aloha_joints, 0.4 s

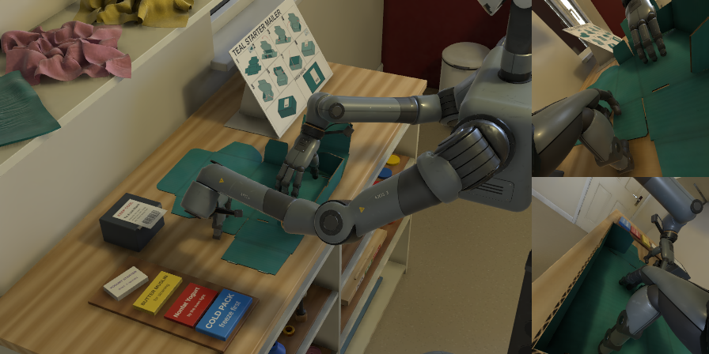R joints 27 27 -33 96 61 -70 -39, 548 -46 16, 4 3 -100, 20 98 4, 96, tips 17 -13 122, 29 105 124, 6 107 125, -18 107 121. L joints 44 24 -18 53 73 -70 -65, 679 172 3, 4 -11 -99, -34 93 -12, 29, tips 17 -15 108, 27 -77 109, 6 -44 75, -13 -40 67. Torso joints 738. Base. Camera -134 1408 1248, 38 -70 -60, -89 -45 -5
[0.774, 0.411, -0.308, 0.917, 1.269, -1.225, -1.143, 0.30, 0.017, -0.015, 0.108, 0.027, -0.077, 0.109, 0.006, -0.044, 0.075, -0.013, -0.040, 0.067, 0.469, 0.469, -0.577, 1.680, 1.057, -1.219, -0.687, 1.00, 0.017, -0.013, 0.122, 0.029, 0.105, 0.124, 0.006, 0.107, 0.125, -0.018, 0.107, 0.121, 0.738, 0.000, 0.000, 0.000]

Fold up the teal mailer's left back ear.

[0.802, 0.386, -0.316, 0.869, 1.268, -1.209, -1.150, 0.29, 0.017, -0.016, 0.108, 0.027, -0.077, 0.109, 0.006, -0.044, 0.075, -0.013, -0.040, 0.067, 0.475, 0.454, -0.594, 1.624, 1.061, -1.209, -0.707, 0.92, 0.019, -0.003, 0.125, 0.029, 0.106, 0.124, 0.006, 0.109, 0.125, -0.018, 0.106, 0.121, 0.736, 0.000, 0.000, 0.001]
